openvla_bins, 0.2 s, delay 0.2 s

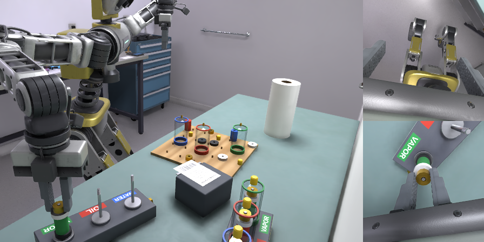R -226 152 538, -5 92 40, 100 2 6, 21. L -70 -326 1231, -5 92 39, 0 39 -92, 110. Base. Camera 476, 5 -92 -39

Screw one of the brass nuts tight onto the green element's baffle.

128 128 128 124 204 160 0 128 128 128 128 128 128 255 128 128 128
